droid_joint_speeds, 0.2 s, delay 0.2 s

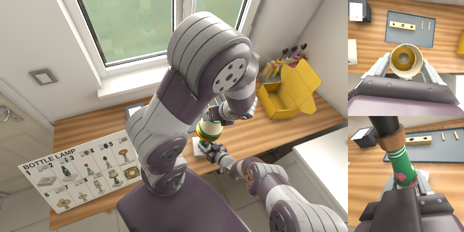R joints -42 60 63 42 -44 -51 13, 362 245 71, 16 87 -47, 98 -18 -1, 53. L joints -9 -1 22 129 -55 32 -62, 362 240 341, 23 40 -89, 87 -49 0, 82. Torso joints 911. Base. Head 50 56. Camera -11 56 905, 36 43 -83, 76 -64 0

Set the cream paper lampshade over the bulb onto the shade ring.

[0.00, 0.00, 0.00, 0.00, 0.00, 0.00, 0.00, 0.55, 0.00, 0.02, 0.07, -0.02, -0.09, -0.03, 0.10, 0.15, 0.000, 0.000, 0.000, 0.00, 0.00, 0.00]
